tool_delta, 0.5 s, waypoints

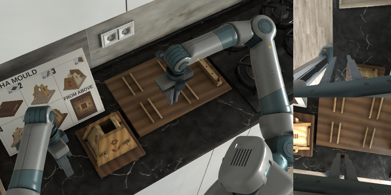R 112 1265 808, 0 100 1, 86 -1 52, 11. L -255 1223 506, 15 97 -19, -64 24 73, 33. Base. Camera 1430, 1 84 54, 100 -1 0

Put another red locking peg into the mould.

R451299491501500500489 L501500500500500500500 B500500500
